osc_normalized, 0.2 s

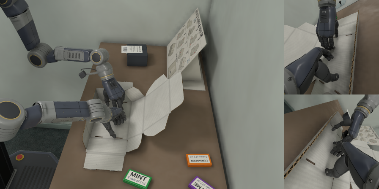R 545 -77 17, 32 1 -95, 3 100 2, 58, tips 13 10 124, 20 82 124, 4 83 125, -12 84 122, -27 86 110. L 518 40 24, 0 1 -100, -65 76 1, 58, tips 15 -10 124, 23 -83 126, 6 -83 125, -10 -40 66, -21 -39 59. Base. Camera 667 -942 895, -2 78 -62, 100 5 4

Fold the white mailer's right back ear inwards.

[0.000, 0.000, 0.000, 0.000, 0.000, 0.000, -0.19, 0.000, 0.000, 0.000, 0.000, 0.000, 0.000, 0.000, 0.000, 0.000, 0.000, 0.000, 0.000, 0.000, 0.000, 0.000, 0.004, -0.001, -0.025, 0.000, 0.000, 0.000, -0.20, 0.000, 0.000, 0.000, 0.000, 0.000, 0.000, 0.000, 0.000, 0.000, 0.000, 0.000, 0.000, 0.000, 0.000, 0.000, 0.000, 0.000, 0.000]
